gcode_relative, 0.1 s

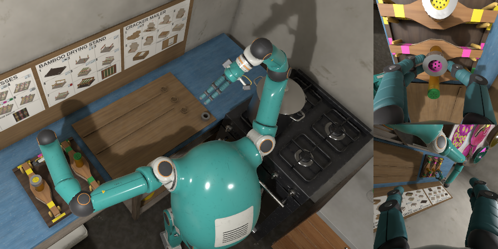R 181 36 636, 0 67 -75, -64 57 51, 126, tips 0 -75 146, 12 74 147, -12 74 147. L 315 618 149, -2 2 -100, 95 31 -1, 39, tips 0 29 145, 12 -28 146, -12 -28 146. Base. Camera -459 524 1600, 46 -31 -83, -37 -92 13

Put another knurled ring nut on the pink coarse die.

T2 G91 G1 X0.0 Y0.0 Z0.0 A0.0 B0.0 C-12.8 S24.1
